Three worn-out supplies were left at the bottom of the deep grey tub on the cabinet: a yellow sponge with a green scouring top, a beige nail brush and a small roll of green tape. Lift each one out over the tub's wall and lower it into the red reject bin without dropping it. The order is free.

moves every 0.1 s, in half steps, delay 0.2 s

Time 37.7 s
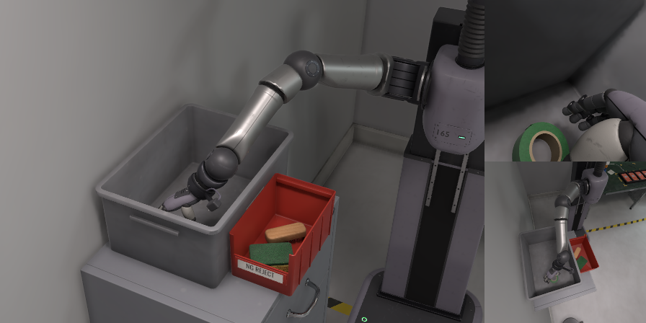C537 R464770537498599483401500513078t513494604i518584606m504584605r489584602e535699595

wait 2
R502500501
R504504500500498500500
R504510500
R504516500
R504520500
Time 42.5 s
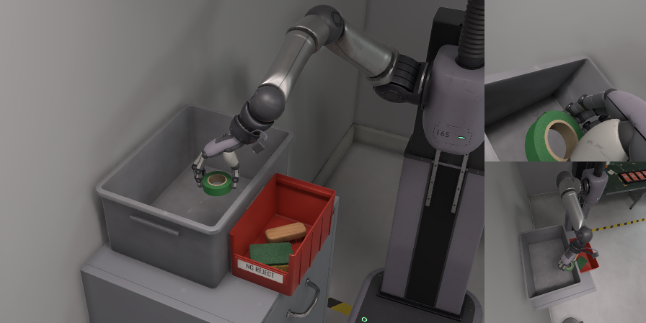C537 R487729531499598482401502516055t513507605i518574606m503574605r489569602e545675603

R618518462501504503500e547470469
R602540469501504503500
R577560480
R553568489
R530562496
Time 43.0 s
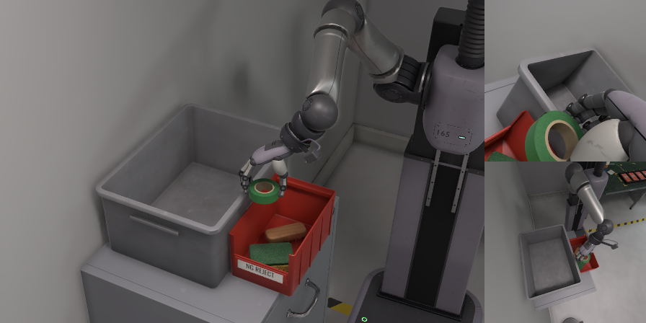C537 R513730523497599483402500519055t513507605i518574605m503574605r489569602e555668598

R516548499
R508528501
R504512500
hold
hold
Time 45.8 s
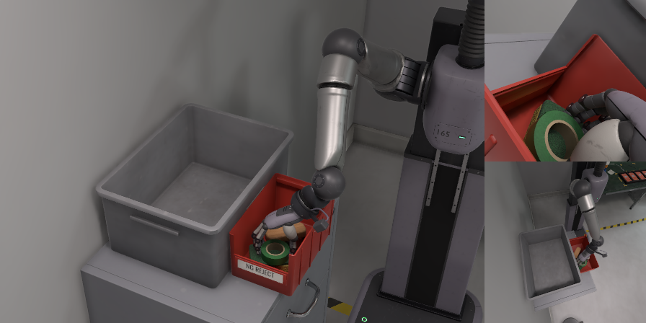C537 R518770521496598483402500521055t513506604i517574605m504574605r489569602e555679582

Rt500497500i500504500m500504500r500504500
Rt500496500i500504500m500505500r500505500
Rt500489500i500509500m500510500r500513500
Ri500507500m500507500r500512500
Rt500494500m500504500
hold
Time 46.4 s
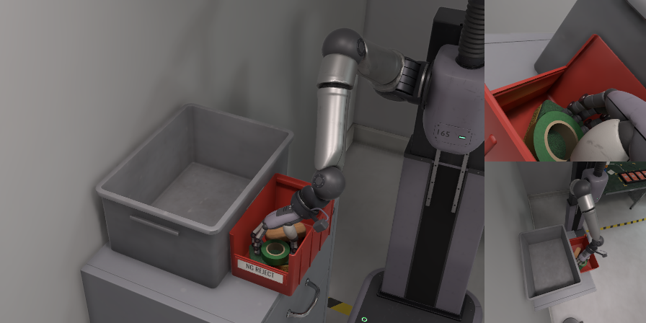C537 R518769521496598483402500521069t513500605i518581605m504581605r489576602e555679582

R502496501
R504484502
R504466502
R504436500
R505408498502498501500
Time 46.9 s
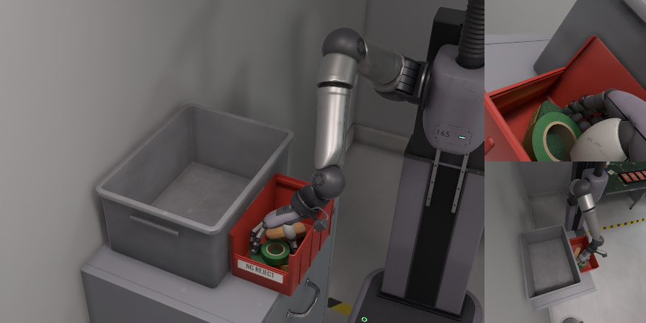C537 R518768522496598483402500521079t513494605i518585605m504585605r489585602e555679582

R509382495
R512372492503498503500
R517378492503500508500
R518394495504502515500
R510418498504504520500
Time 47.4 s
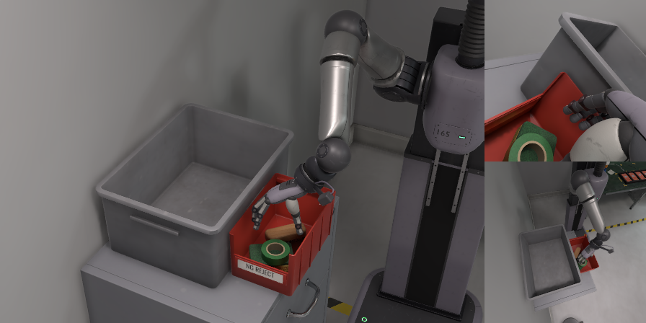C537 R519749521496599484402499520079t513494605i518585605m504585605r489585602e556672589

R501438503504506524500
R493458506503506523500
R492472507502506519500
R495484506
R498492504
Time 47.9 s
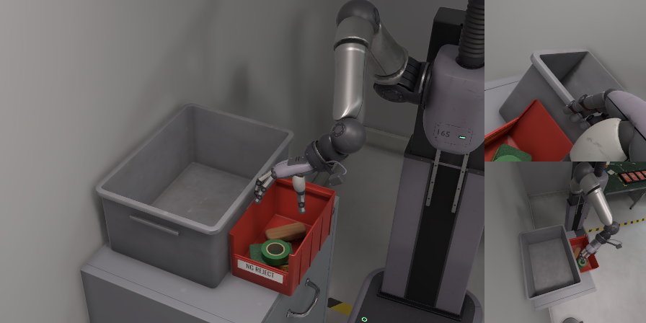C537 R519734521482597487404485523079t513494605i518585605m504585605r489585602e562666591

R499496502501500503500
R502498501
hold
hold
hold
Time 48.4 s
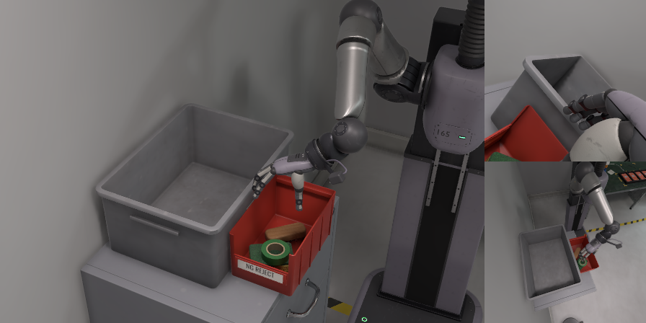C537 R518733521478597487405481523079t513494605i518585605m504585605r489585602e564666590

hold
hold
hold
hold
hold
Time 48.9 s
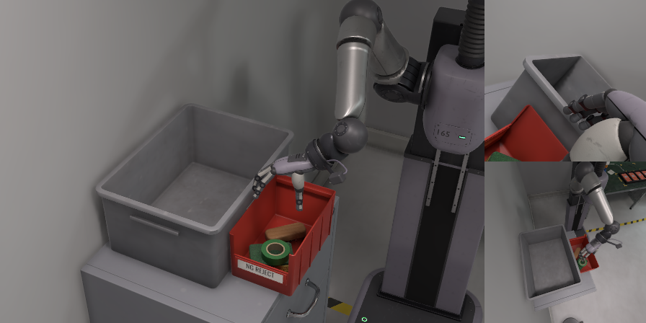C537 R518733521478597487405481523079t513494605i518585605m504585605r489585602e564666590

done
